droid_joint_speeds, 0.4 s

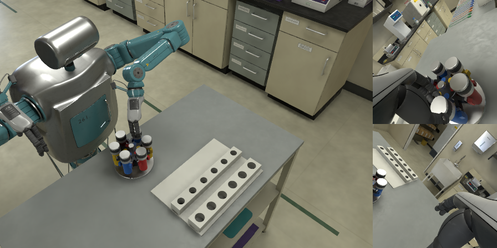R joints 143 77 -58 132 115 -115 60, 299 -314 322, 0 0 -100, 100 -1 0, 96, tips 15 -12 123, 21 106 124, 4 106 125. L joints 130 35 -99 134 80 -57 57, 394 24 143, 1 1 -100, -65 76 0, 32, tips 16 -23 124, 21 -70 125, 4 -70 125. Torso joints 209. Base. Camera 1035 -568 1016, -40 59 -70, 83 56 1

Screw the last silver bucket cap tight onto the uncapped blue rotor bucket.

[0.00, 0.00, 0.00, -0.01, 0.00, -0.01, 0.00, 0.00, 0.000, 0.000, 0.000, 0.000, 0.000, 0.000, 0.000, 0.000, 0.000, -0.72, 0.05, 0.59, -0.59, 1.16, -0.16, -2.71, 0.82, -0.001, 0.006, 0.003, 0.000, -0.003, 0.002, 0.001, -0.003, 0.003, -0.002, 0.000, 0.000, 0.000]
